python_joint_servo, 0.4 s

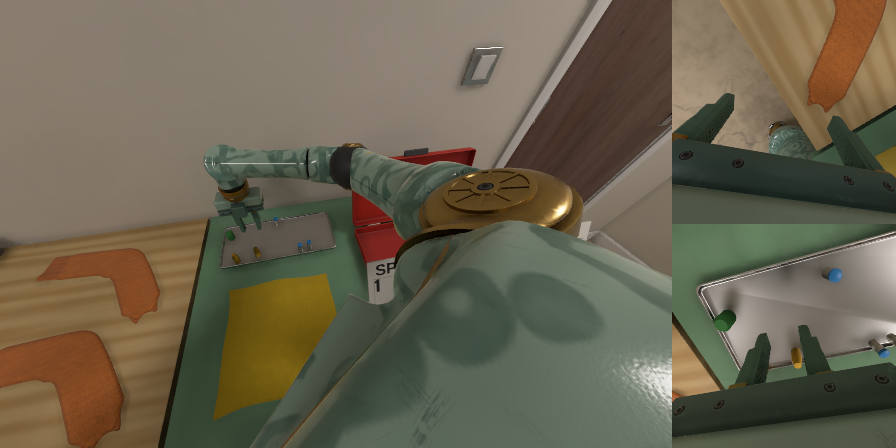R joints 70 39 -67 73 104 -108 109, 560 -296 868, -2 1 -100, -70 -71 1, 34. L joints 67 59 -65 123 98 -109 95, 455 260 949, 26 0 -97, 0 -100 0, 110. Torso joints 326. Base. Head -57 48. Camera 114 -66 1360, 36 -56 -74, -84 -54 0
right.servo_j([1.222, 0.684, -1.172, 1.277, 1.820, -1.888, 1.908])
right.gripper.move(0.034)
left.servo_j([1.174, 1.022, -1.137, 2.145, 1.714, -1.899, 1.650])
left.gripper.move(0.110)
torso.move(0.326)
base.move(0.000, 0.000, 0.000)
head.move(-0.996, 0.836)

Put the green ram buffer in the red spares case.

right.servo_j([1.337, 0.353, -1.152, 0.720, 1.712, -1.817, 1.659])
left.servo_j([1.174, 1.022, -1.137, 2.146, 1.714, -1.898, 1.651])
